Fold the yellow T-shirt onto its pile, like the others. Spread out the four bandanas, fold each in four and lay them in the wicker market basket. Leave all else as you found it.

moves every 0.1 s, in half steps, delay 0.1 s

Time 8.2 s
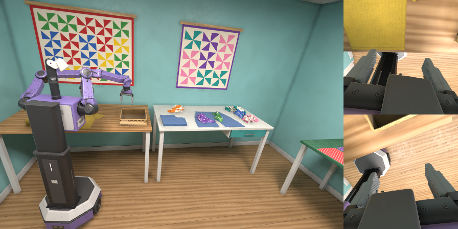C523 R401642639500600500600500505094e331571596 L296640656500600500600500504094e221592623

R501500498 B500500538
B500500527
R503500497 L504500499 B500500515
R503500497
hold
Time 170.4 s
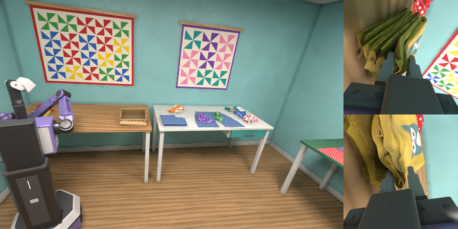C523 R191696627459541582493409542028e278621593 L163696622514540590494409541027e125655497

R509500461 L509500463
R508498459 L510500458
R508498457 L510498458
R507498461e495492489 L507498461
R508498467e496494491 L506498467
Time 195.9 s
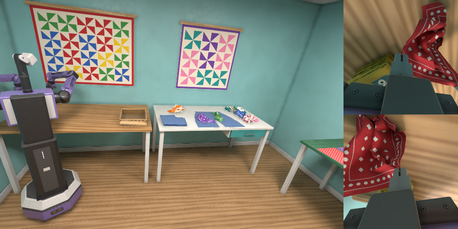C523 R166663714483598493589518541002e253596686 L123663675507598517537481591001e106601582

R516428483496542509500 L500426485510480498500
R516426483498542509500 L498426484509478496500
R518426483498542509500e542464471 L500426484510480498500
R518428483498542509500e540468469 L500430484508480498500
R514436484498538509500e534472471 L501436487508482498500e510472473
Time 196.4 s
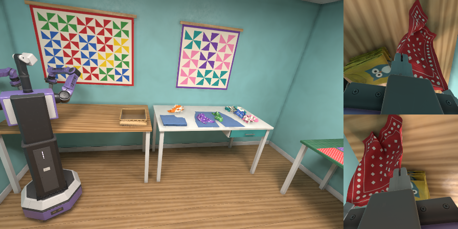C523 R169649711475597497596525514002e260589681 L123649672506597525523475594001e106597575

R513446486498532507500e526474473 L501446489506484499500
R510458489499526504500e519480479 L500458492506488499500
R506470492499518504500e514486484 L500470494504490499500
R503482495499510502500 L499484496
L500492500
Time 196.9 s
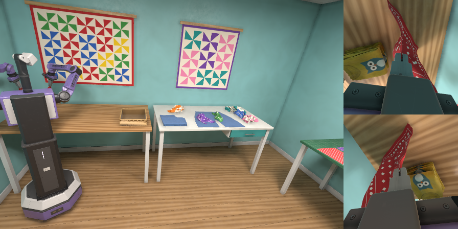C523 R172637708470595503595530491002e266584676 L123637669504595530512470595001e108592570

R500498500500502500500
hold
hold
hold
hold
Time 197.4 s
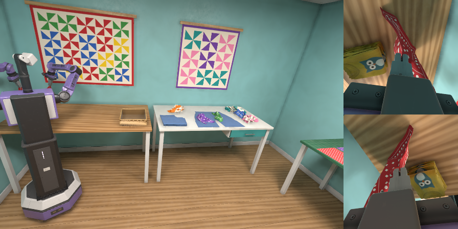C523 R172636708470595503595531489002e267583675 L123636669504595530511470595001e108592570

R502494500e500494502 L500494498e498494499
R500480500e500480502 L500480500e498482499
R500464500e500464500 L500462500e498464499
R500448500e500452498 L502448500e500452500
R502436500e499446496 L501436498e504444499
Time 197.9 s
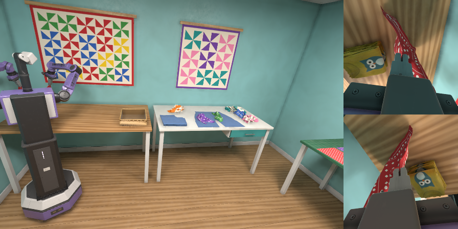C523 R172632708470595503595531489002e267578675 L123632669504595530511469595001e108587570

R502438500e499446496 L500438498e502446500
R500444500e500448498 L500444500e502448500
R500452500e500450500 L500452500e500450500
R500452500e500450502 L500454500e500450498
R500450500e500450500 L500450500e498450499
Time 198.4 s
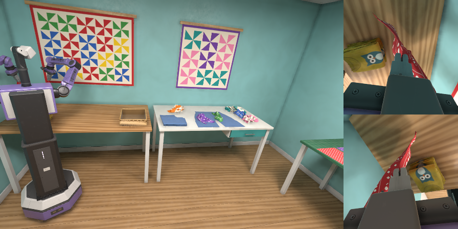C523 R172620708470595503595531489002e267569675 L123620669504595530511469595001e108577570

R500448498e500450500 L500448500e500450498
R500450498e500450500 L500448500e500450500
R500452498e500450500 L500452500e500450498
R500462500e501452504 L500460500e496454499
R500474500e501466504 L500476500e496466499
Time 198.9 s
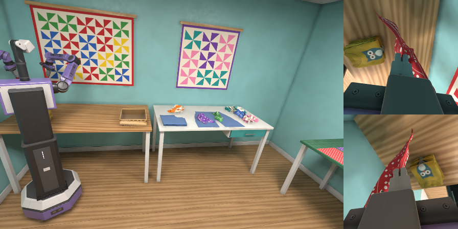C523 R172609708470595503595531489002e267558675 L123609669504595530511469595001e108566570

hold
hold
hold
hold
hold
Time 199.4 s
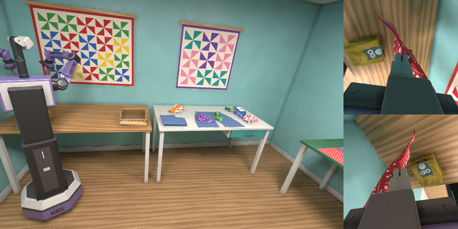C523 R172606708470595503595530489002e267553675 L123606669504595530511470595001e108562570

hold
hold
hold
hold
hold
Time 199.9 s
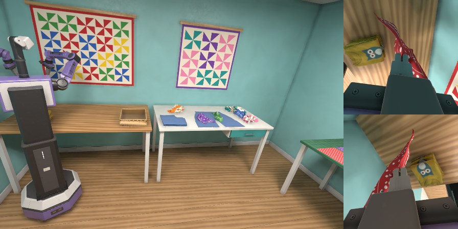C523 R172606708470595503595531489002e267553675 L123606669504595530511470595001e108562570

hold
hold
hold
hold
hold
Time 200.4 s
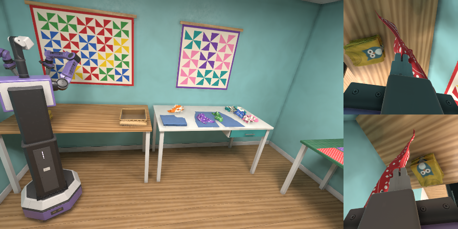C523 R172606708470595503595531489002e267553675 L123606669504595530511470595001e108562570

hold
hold
hold
hold
hold
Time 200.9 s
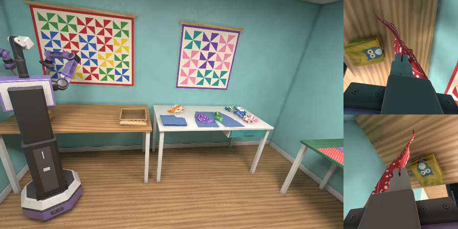C523 R172606708470595503595531489002e267553675 L123606669504595530511470595001e108562570

hold
hold
hold
hold
hold
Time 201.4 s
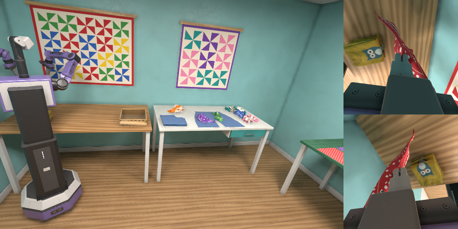C523 R172606708470595503595531489002e267553675 L123606669504595530511470595001e108562570

hold
R502500501
R505500503
R508500506
R510500508
R511500510
R510500508
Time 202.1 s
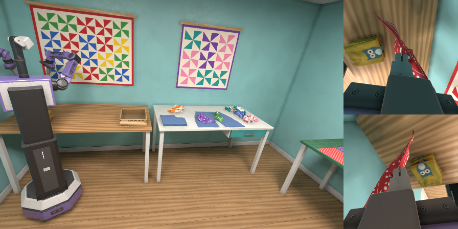C523 R173606709470595503595531489002e268554675 L123606669504595530511470595001e108562570

R510500508
R510498508
R512498507
R512498507
R513500509
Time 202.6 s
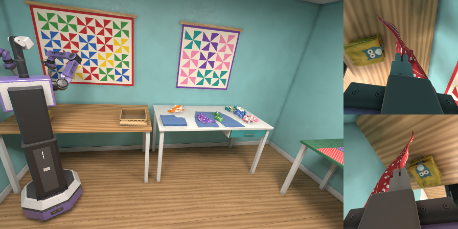C523 R175606711470595503595531489002e269554676 L123606669504595530511470595001e108562570

R511500510
R511500510
R510500508
R510500508
R510500508
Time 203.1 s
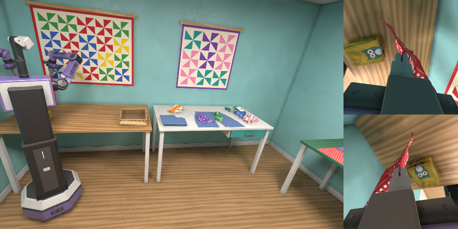C523 R178606713470595503595531489002e271555676 L123606669504595530511470595001e108562570

R510498508
R512498507
R512498507
R513500509
R511500510
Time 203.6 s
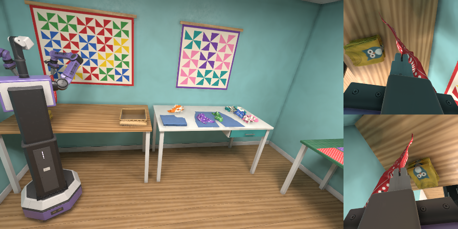C523 R180606714469595503595531489002e273555676 L123606669504595530511470595001e108562570

R511500510
R510500508
R510500508
R510500508
R511500510
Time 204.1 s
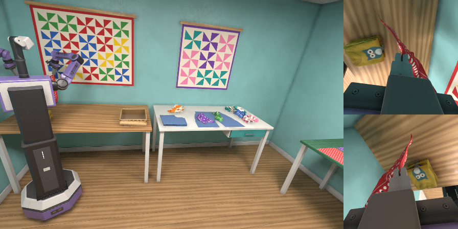C523 R183606717470595503595531489002e274556676 L123606669504595530511470595001e108562570

R511500510
R510500508
R512498507
R512498507e510508506
R512498507
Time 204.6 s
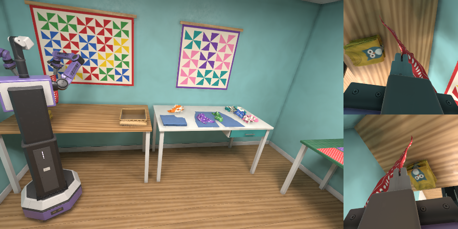C523 R185606718470595503595531489002e276557677 L123606669504595530511470595001e108562570

R510500508
R511500510
R511500510
R510500508
R510500508
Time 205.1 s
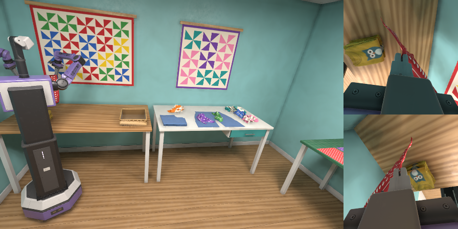C523 R188606720470595503595531489002e277558677 L123606669504595530511470595001e108562570

R510500508
R513500509
R513500509
R498500499 L500500500
hold
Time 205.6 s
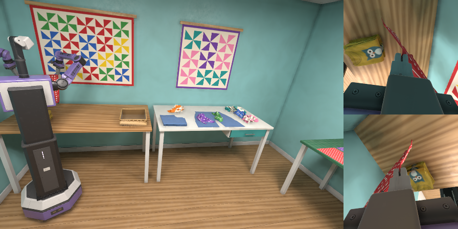C523 R190606722469595503594531489002e279559678 L124606670504595531511469594001e107562570

hold
hold
hold
hold
hold
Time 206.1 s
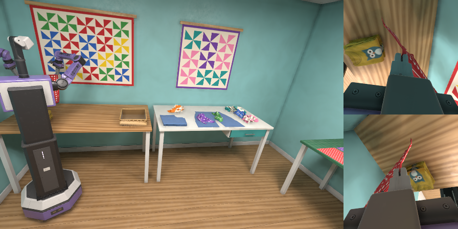C523 R189606721470595503595531489002e278558677 L123606669504595530511469595001e108562570

hold
hold
R500496498 L500496498
R500490498 L500492498
R500484498 L500484498
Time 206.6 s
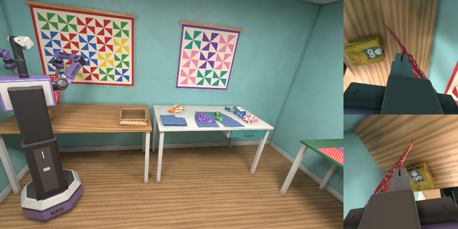C523 R189606721470595503595531489002e278558677 L123606669504595530511469595001e108562570

R498480499 L500480500
R497474497 L500474500
R495470495 L500470500
R495470495 L500472498
R497476497 L500474498
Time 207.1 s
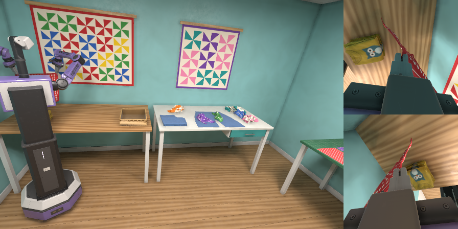C523 R188602721470595503595531489002e277557676 L123602670504595530511469595001e109560570

R498480499 L500480500
R498486499 L500486500
L500492500
hold
hold
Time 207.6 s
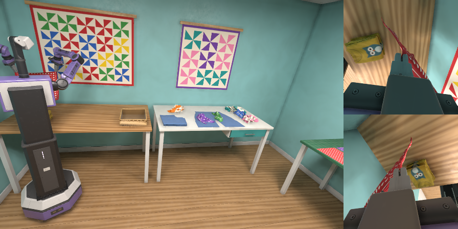C523 R188598720470595503595531489002e275555675 L123598669504595530511470595001e110559571

hold
hold
hold
B496500493
B487500479
R503498497 L502498500 B477501460
